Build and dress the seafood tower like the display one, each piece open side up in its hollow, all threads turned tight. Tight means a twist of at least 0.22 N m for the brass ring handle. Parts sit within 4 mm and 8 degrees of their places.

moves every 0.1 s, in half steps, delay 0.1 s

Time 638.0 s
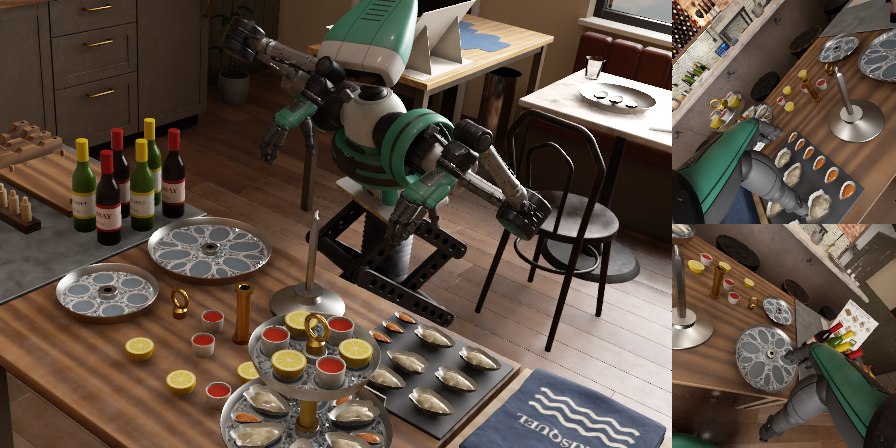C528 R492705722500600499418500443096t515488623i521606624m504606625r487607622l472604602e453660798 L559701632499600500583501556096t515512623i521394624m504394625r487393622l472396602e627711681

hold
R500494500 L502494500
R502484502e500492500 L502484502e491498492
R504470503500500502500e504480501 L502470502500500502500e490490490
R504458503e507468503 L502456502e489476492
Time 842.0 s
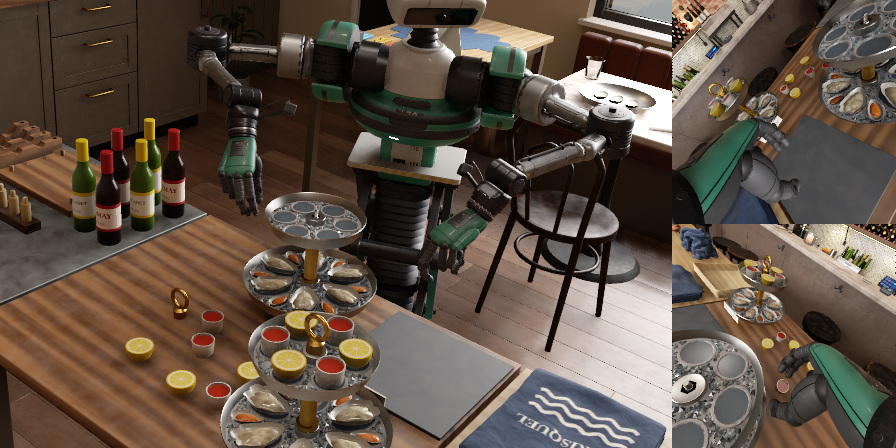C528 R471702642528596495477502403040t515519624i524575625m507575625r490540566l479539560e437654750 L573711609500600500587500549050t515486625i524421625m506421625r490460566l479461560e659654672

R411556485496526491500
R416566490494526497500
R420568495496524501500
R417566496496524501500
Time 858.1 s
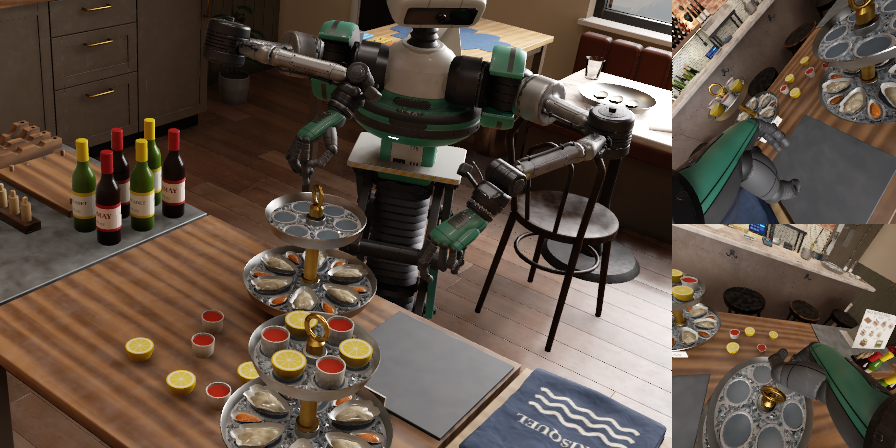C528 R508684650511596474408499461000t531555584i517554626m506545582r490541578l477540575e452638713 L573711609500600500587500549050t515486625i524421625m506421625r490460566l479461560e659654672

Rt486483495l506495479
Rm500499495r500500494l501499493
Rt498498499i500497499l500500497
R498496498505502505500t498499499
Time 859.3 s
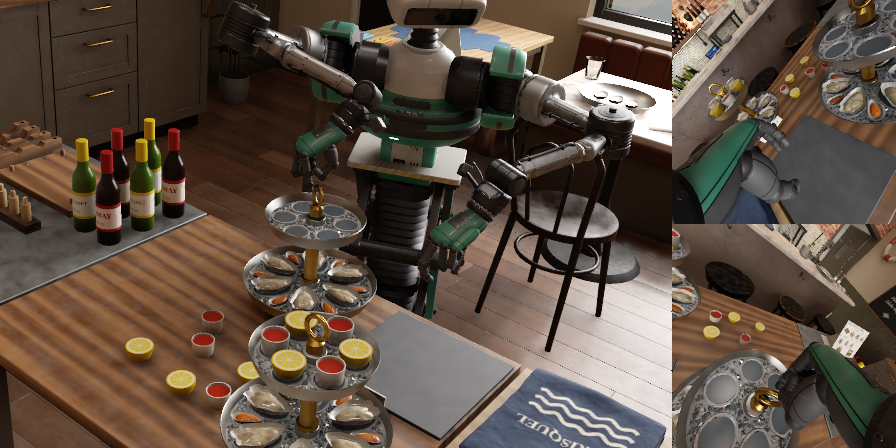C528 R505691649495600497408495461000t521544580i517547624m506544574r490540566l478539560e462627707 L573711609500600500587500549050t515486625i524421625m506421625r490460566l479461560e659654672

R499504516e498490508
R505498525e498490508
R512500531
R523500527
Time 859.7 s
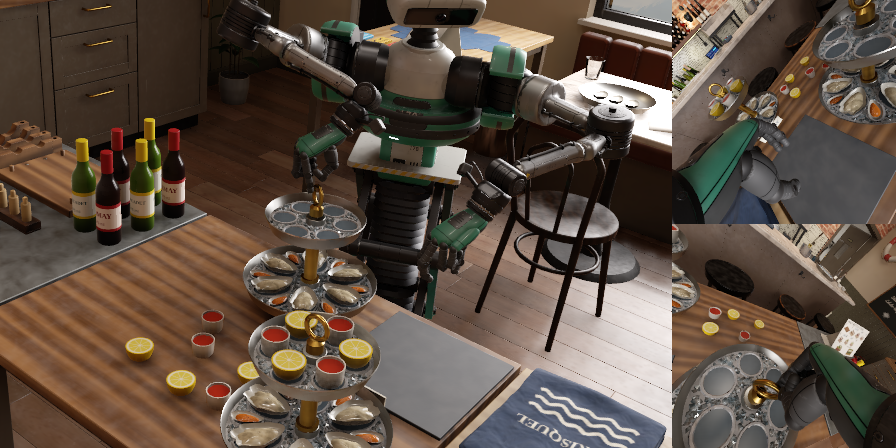C528 R506692654495600497408494461000t521544580i517549625m506544574r490540566l478539560e462625709 L573711609500600500587500549050t515486625i524421625m506421625r490460566l479461560e659654672

R533500519e525482488
R538500505e538472485
R536498491i500498499e538480481
R529500477i500497499
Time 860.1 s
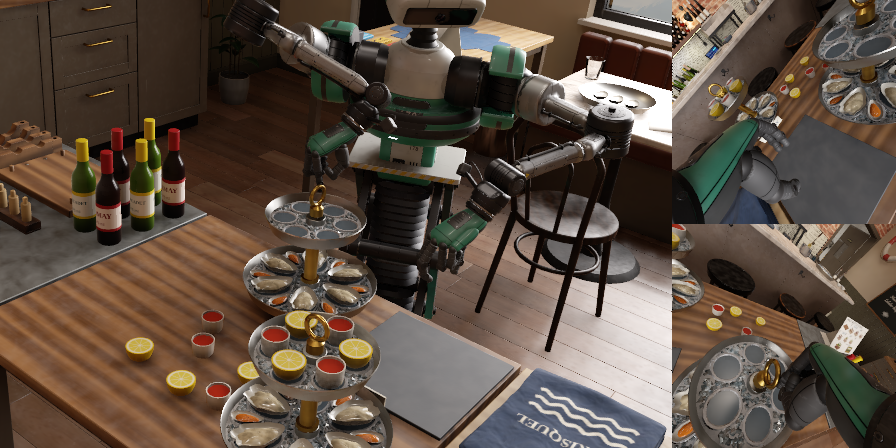C528 R513692655495600497408495461000t521544580i517548625m506544574r490540566l478539560e468621706 L572711610500600500587500549050t515486625i524421625m506421625r490460566l479461560e659654672

R519500467
R503500462
R489500463i500501500
R475500471
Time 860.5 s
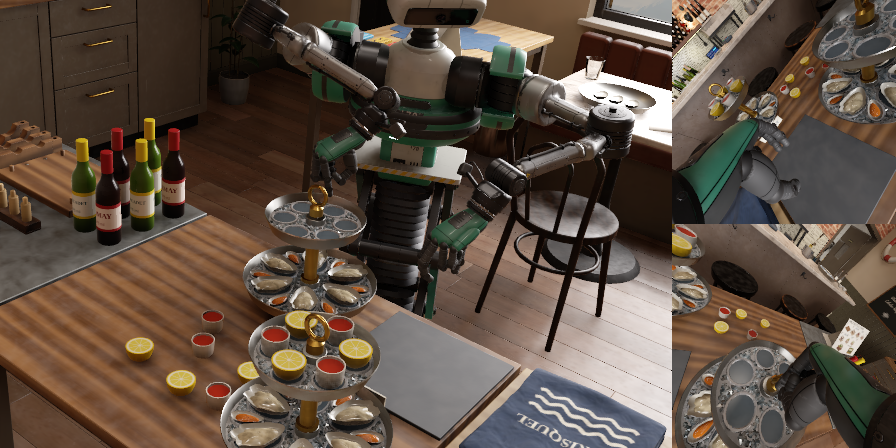C528 R515692648496600497408495461000t521544580i518545624m506544574r490540566l478539560e471622702 L573711609500600500587500549050t515486625i524421625m506421625r490460566l479461560e659654672

R467500481
R462500497i500502501
R463500511
R471500525i499503501
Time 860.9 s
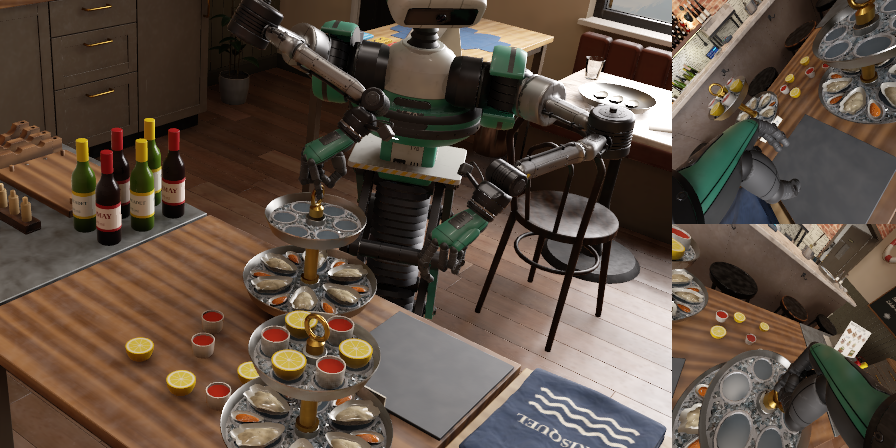C528 R508692647496600497408495461000t521543580i518544623m506544574r490540566l478539560e466623706 L573711609500600500587500549050t515486625i524421625m506421625r490460566l479461560e659654672

R479500533i499505502
R493500537i499505502
R509500538i499505502
R523498531i499503501
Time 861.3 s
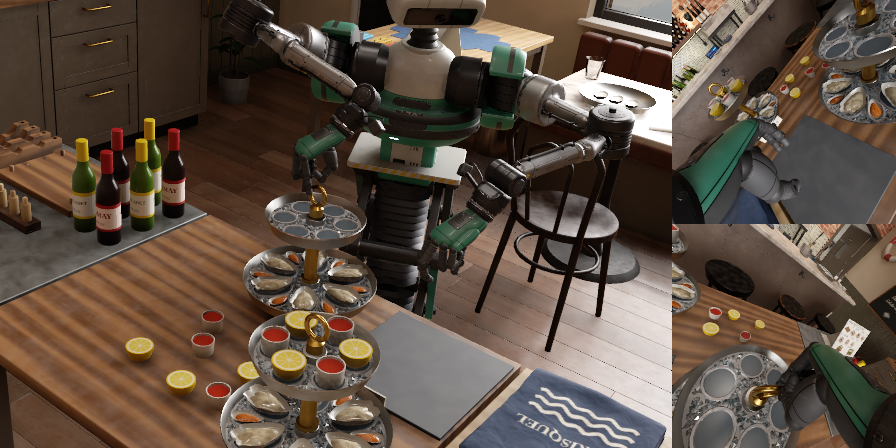C528 R506692654495600497408495461000t521544580i517552626m506544574r490540566l478539560e463622709 L572711609500600500587500549050t515486625i524421625m506421625r490460566l479461560e659654672

R533498521
R540500506i499500500
R538500491i500498499
R531500477i500497499e533494478
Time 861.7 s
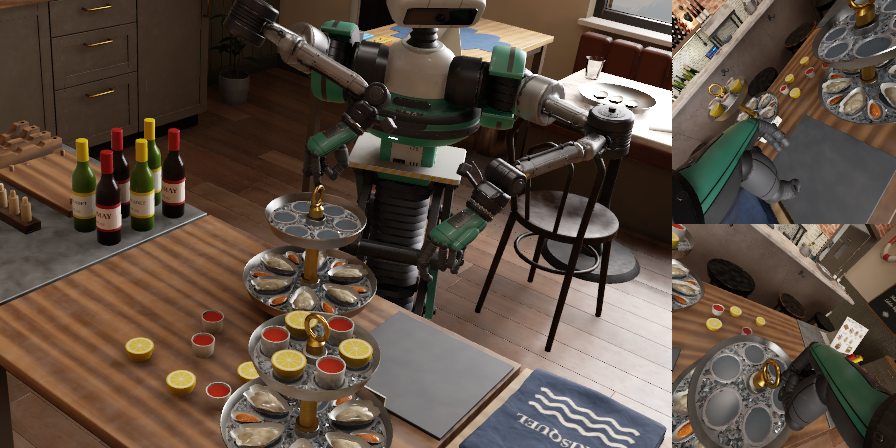C528 R513692655495600497408495461000t521544580i516555626m506544574r490540566l478539560e467622705 L572711609500600500587500549050t515486625i524421625m506421625r490460566l479461560e659654672

R521500467
R506500460i501496499
R491502460i500496499
R476502467i501495498
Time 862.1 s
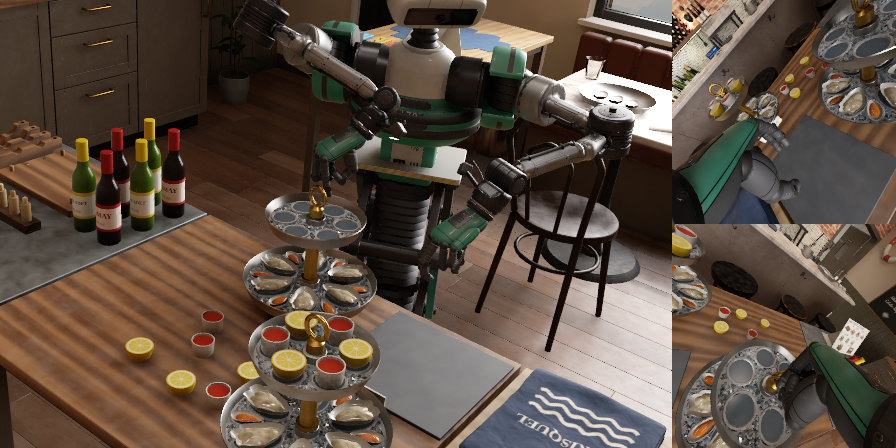C528 R515692648495600497408495461000t521544580i517547624m506544574r490540566l478539560e471622702 L573711610500600500587500549050t515486625i524421625m506421625r490460566l479461560e659654672

R465502479
R462500497
R461500511i499504502
R469500525i499505502
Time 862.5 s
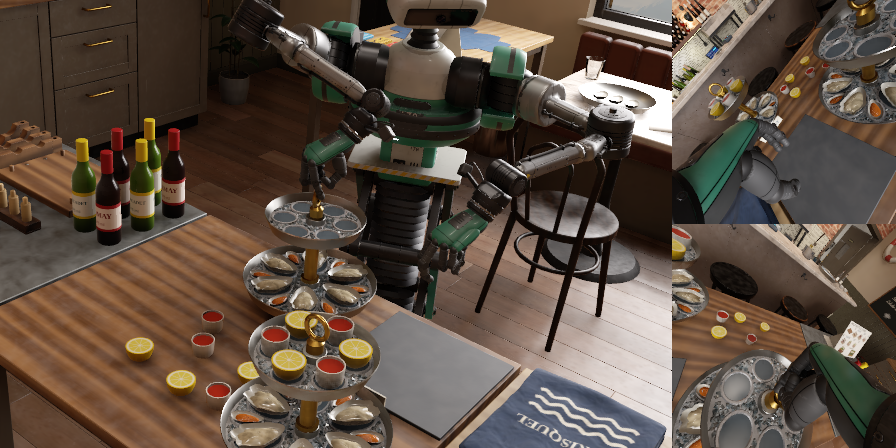C528 R508692646496600497408495461000t521544580i518542622m506544574r490540566l478539560e467623705 L573711609500600500587500549050t515486625i524421625m506421625r490460566l479461560e659654672

R479500535i499505502
R492500539i499505502
R507500540i499504502
R522498533
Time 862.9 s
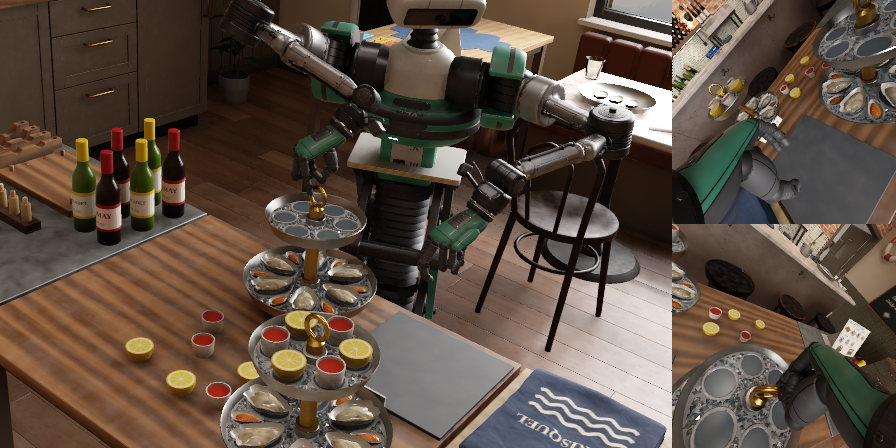C528 R506693653496600497408495461000t521544580i517549625m506544574r490540566l478539560e463622709 L572711609500600500587500549050t515486625i524421625m506421625r490460566l479461560e659654672

R532498522i500501500
R537500507i500499500
R538500493
R531500477
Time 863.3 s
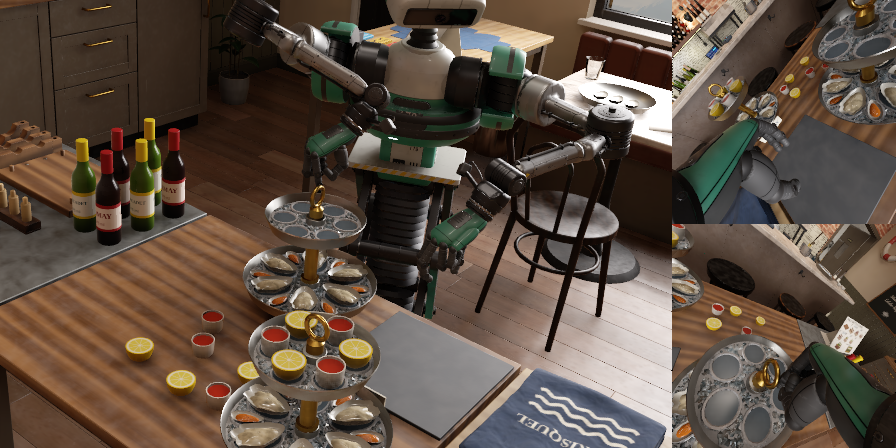C528 R513693656495600497408495461000t521544580i517551626m506544574r490540566l478539560e467622706 L572711610500600500587500549050t515486625i524421625m506421625r490460566l479461560e659654672

R521500467
R507500463i500498499
R493502462i500498499e512500492
R477502469i500498499
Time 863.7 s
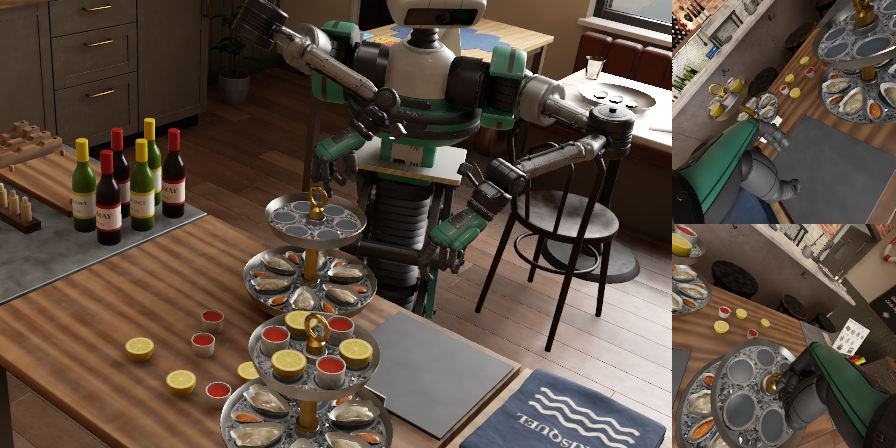C528 R515693649495600497408495461000t521544580i518545623m506544574r490540566l478539560e471622702 L573711610500600500587500549050t515486625i524421625m506421625r490460566l479461560e659654672

R467502479
R460500494
R460500507
R467500522i499504502
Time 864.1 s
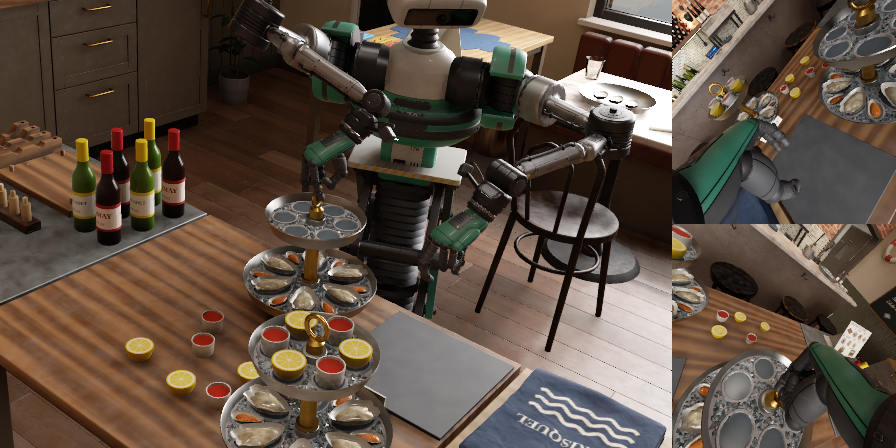C528 R508693646496600497408495461000t521544580i518542622m506544574r490540566l478539560e467623705 L573711609500600500587500549050t515486625i524421625m506421625r490460566l479461560e659654672

R478500532i499505502
R492500539
R505500540i499504501
R520498532
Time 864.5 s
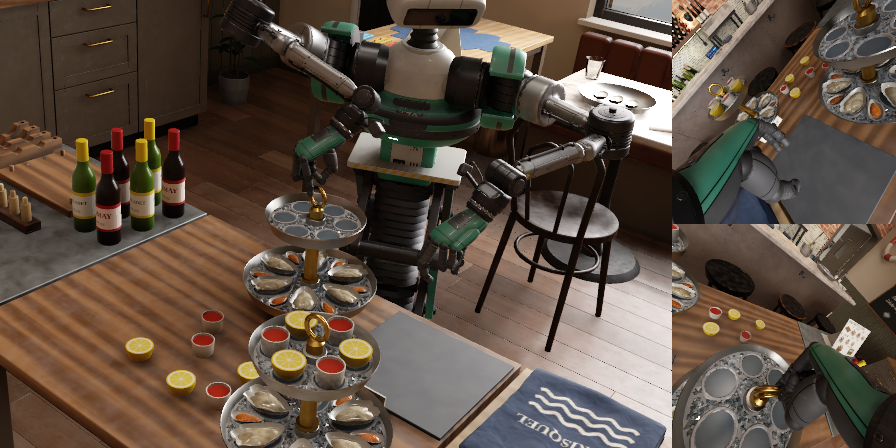C528 R506693653496600497408495461000t521544580i517547624m506544574r490540566l478539560e463622709 L572711609500600500587500549050t515486625i524421625m506421625r490460566l479461560e659654672

R530498522i499505501
R539500509i499504501
R540500495i499503500
R532500480
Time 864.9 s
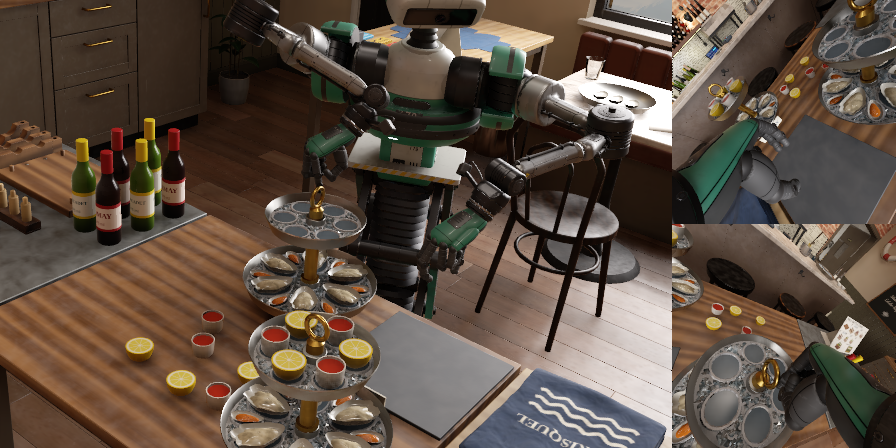C528 R513693656495600497408495461000t521544580i517549625m506544574r490540566l478539560e467622706 L572711610500600500587500549050t515486625i524421625m506421625r490460566l479461560e659654672

R522500468i500501500
R507500463
R493500462i499505501
R480500468i499505501
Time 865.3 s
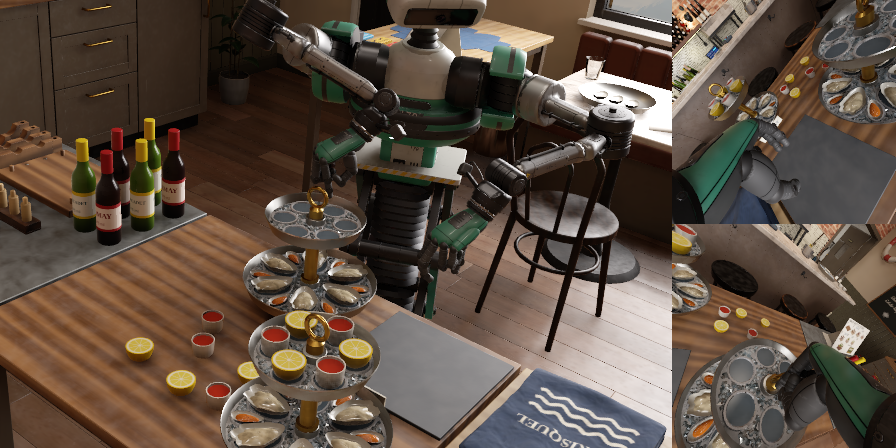C528 R515693648496600497408495461000t521544580i517547624m506544574r490540566l478539560e471622702 L573711609500600500587500549050t515486625i524421625m506421625r490460566l479461560e659654672

R472502478
R465502493
R462500507e475496522
R466500520
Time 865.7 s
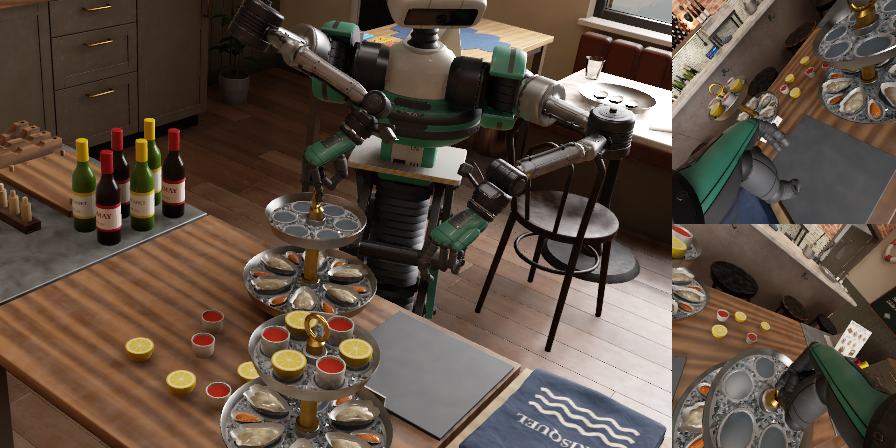C528 R509693646496600497408495461000t521544580i518546624m506544574r490540566l478539560e467623705 L573711609500600500587500549050t515486625i524421625m506421625r490460566l479461560e659654672

R474500530
R488500532i499507502
R498498530
R506498523i499506502
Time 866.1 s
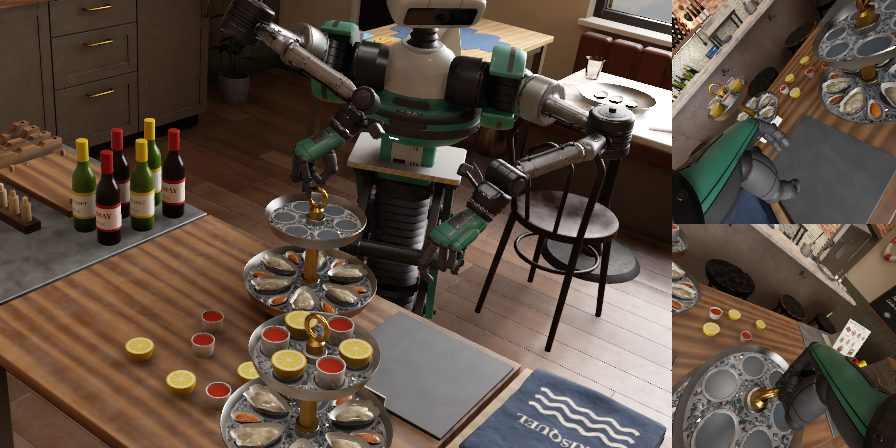C528 R505693652496600497408495461000t521544580i517550625m506544574r490540566l478539560e463622709 L572711609500600500587500549050t515486625i524421625m506421625r490460566l479461560e659654672

R507498518i499504501
R508500512i499501500
R507500507
hold
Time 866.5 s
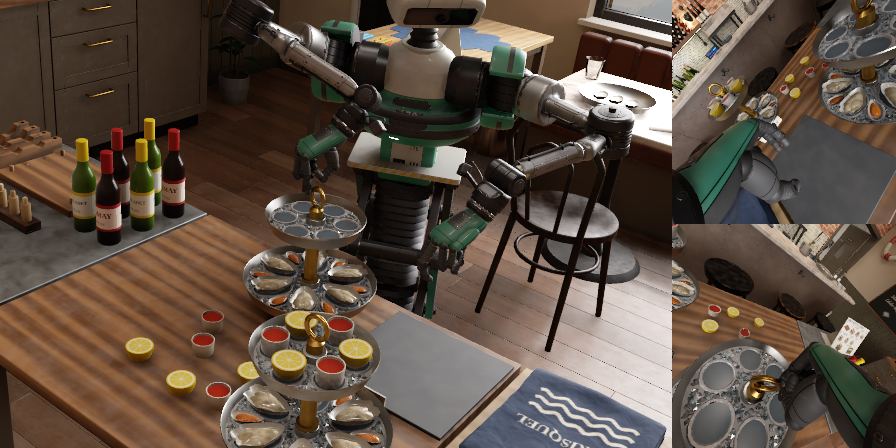C528 R506694655495600497408495461000t521544580i516553626m506544574r490540566l478539560e463622709 L572711609500600500587500549050t515486625i524421625m506421625r490460566l479461560e659654672

Ri500498499
Ri500497499
Ri500497499
Ri500497499
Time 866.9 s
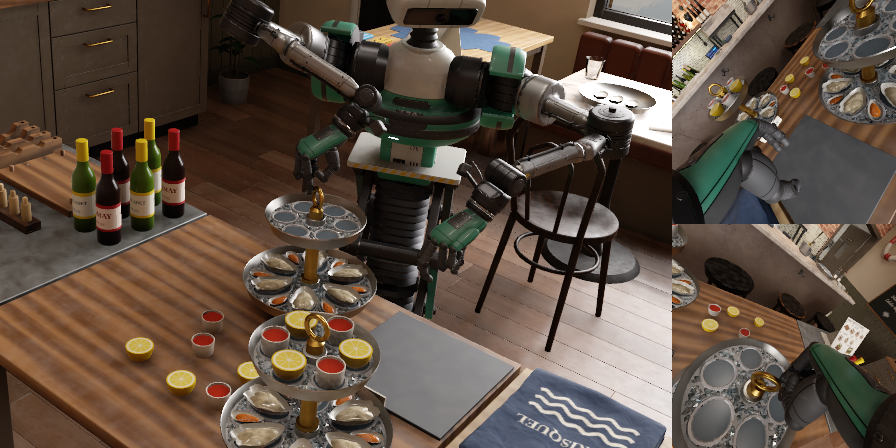C528 R506694655495600497408495461000t521544580i517552626m506544574r490540566l478539560e463622709 L572711609500600500587500549050t515486625i524421625m506421625r490460566l479461560e659654672

Ri500496499
hold
R502496500i501495499
R497492493i501494498
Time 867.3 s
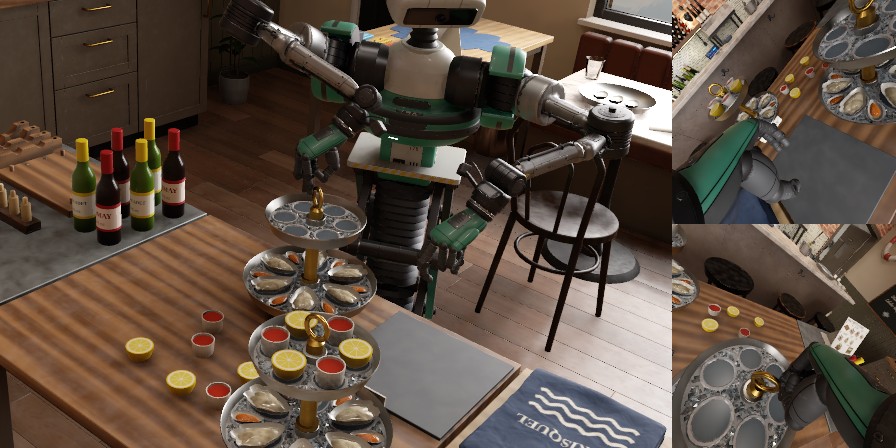C528 R506693655495600497408495461000t521544580i517551625m506544574r490540566l478539560e463622709 L572711609500600500587500549050t515486625i524421625m506421625r490460566l479461560e659654672

R494484487
R494470487
R496458491i501495498
R499462496i500499500
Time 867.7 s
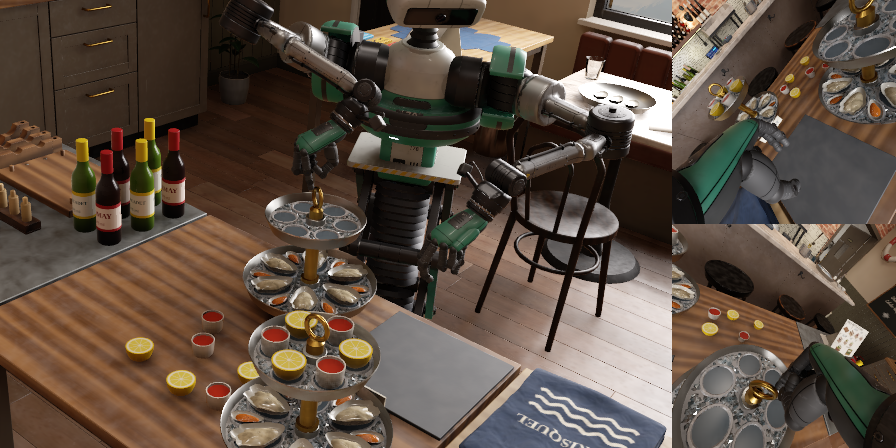C528 R505687652496600497408495461000t521544580i518544623m506544574r490540566l478539560e463621711 L573711609500600500587500549050t515486625i524421625m506421625r490460566l479461560e659654672

R499470496i500502501
R498484498i499503501
hold
Ri500501500
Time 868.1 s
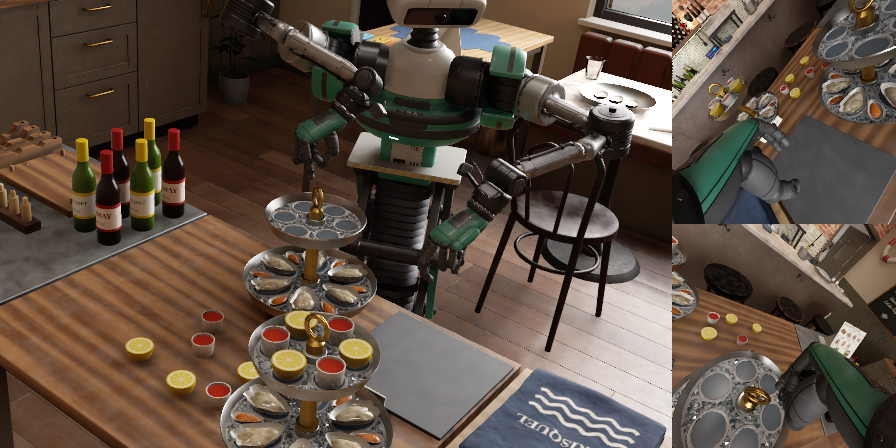C528 R505684652496600497408495461000t521544580i518546624m506544574r490540566l478539560e463620711 L573711609500600500587500549050t515486625i524421625m506421625r490460566l479461560e659654672

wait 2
Rt500501508i499511503m500500504
Rt498493529i499528506m499505523
Rt496469543i501545504m499528544l501500500
Rt495450533i505545499m501551543
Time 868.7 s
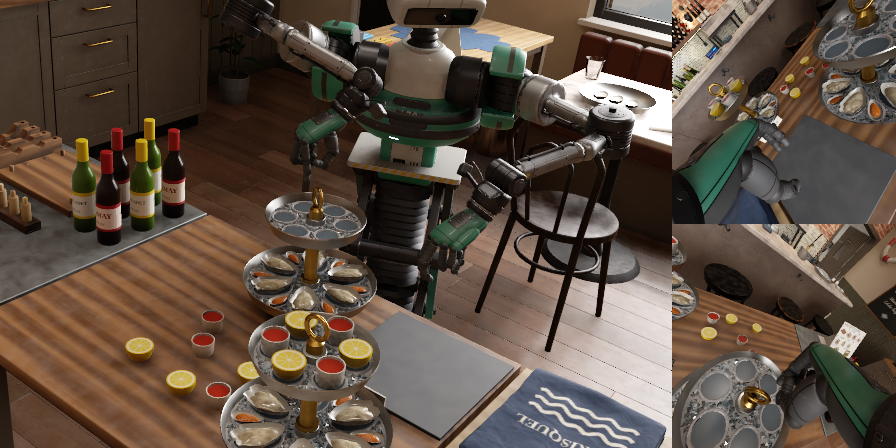C528 R505684652496600497408495461010t519536610i517571629m505550601r490540566l478539560e463620711 L573711609500600500587500549050t515486625i524421625m506421625r490460566l479461560e659654672

Rt496453513i504530497m501551525
Ri503520496m501535507
Rt499489498i503512497m500517500
hold
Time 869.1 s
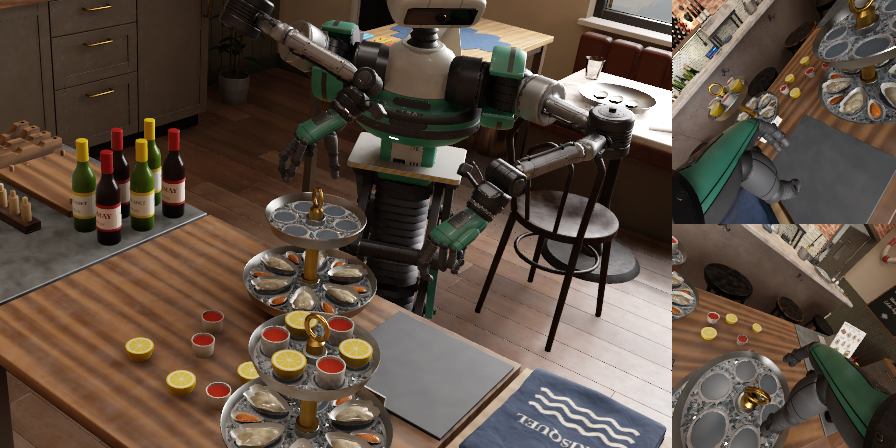C528 R505684652496600497408495461096t515489623i522604625m506604626r490540566l478539560e463620711 L573711609500600500587500549050t515486625i524421625m506421625r490460566l479461560e659654672

hold
R502500500t500504501i500496501m500497500
R504500499t500509501i500489501m500491500
Rt500514501i500486501m500488500
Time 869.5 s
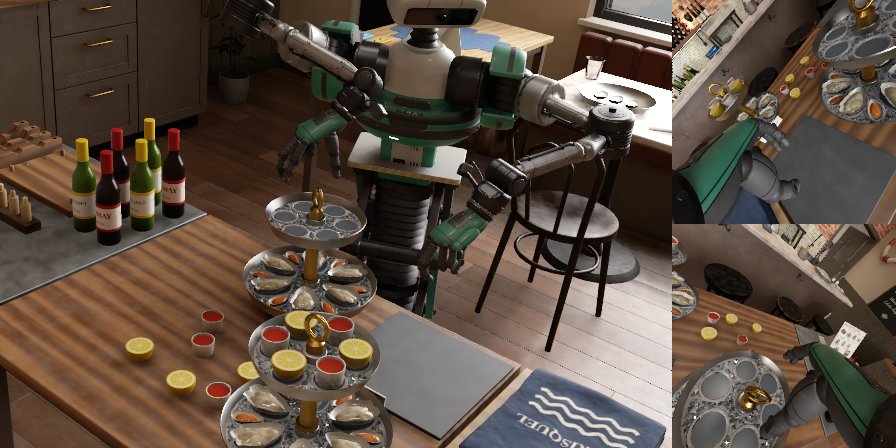C528 R505684652495600497408495461093t515493624i523600626m506602625r490540566l478539560e463620711 L573711609500600500587500549050t515486625i524421625m506421625r490460566l479461560e659654672

R505500497500498498500t500513500i500489500m500488500
R505500497t500511500i500489500m500488500
R504500499t500512500i500489500m500488500
R504500499500500498500t500514500i500489500m500488500
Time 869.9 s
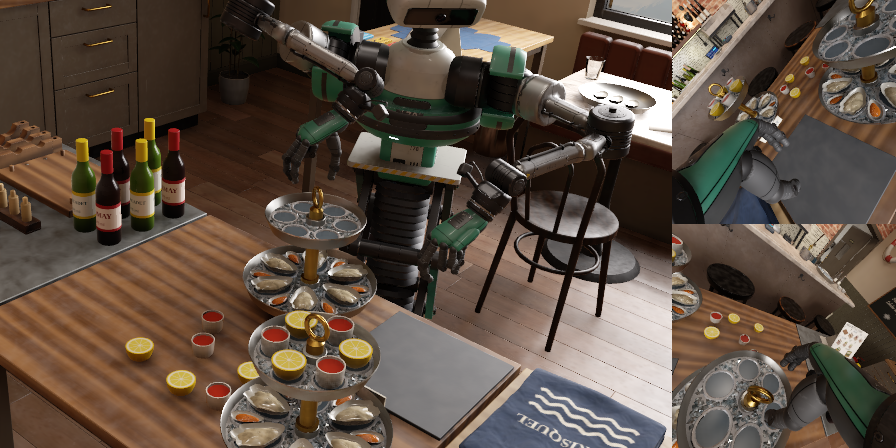C528 R506684651496600497408496460057t515511624i523582626m506584625r490540566l478539560e463620711 L573711609500600500587500549050t515486625i524421625m506421625r490460566l479461560e659654672

R505500497500498498500t500512500i500489500m500488500
R507502495t500510500i500488500m500488500
R507502495500498498500t500509500i500488500m500488500
R507500497t500509500i500494500m500490500
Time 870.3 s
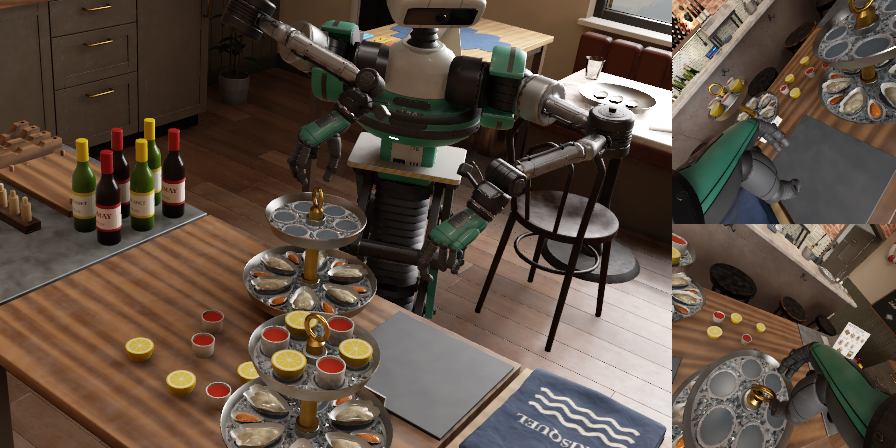C528 R508685650498600498409497459029t515524625i523568626m506569625r490540566l478539560e464620710 L573711609500600500587500549050t515486625i524421625m506421625r490460566l479461560e659654672

R507500497500498498500t500503500i500495500m500495500
R507500497t500504500m500497500
R505500497500498498500t500503499i500496499m500498499l501500499
R504500499t501511497i500493498m500494498r500500498l501501498
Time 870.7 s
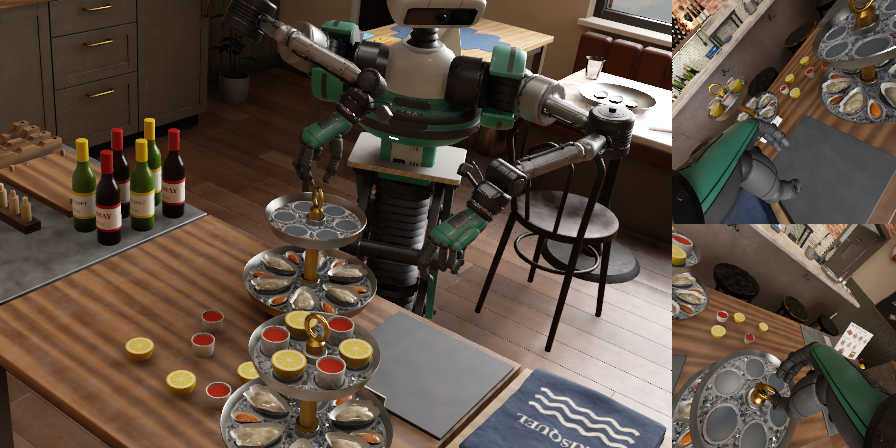C528 R509685650499600498409498458019t515530624i523563625m506564625r490540566l479539560e464620709 L573711609500600500587500549050t515486625i524421625m506421625r490460566l479461560e659654672

R504500499t500501500i500499500m500499500r500500501l501500500
R504500499502498500500t500505499i500498500m500498500r500500499l500500499
R502500498502498498500t499496501i500503501m501503501r500500501l500500501
R502500498
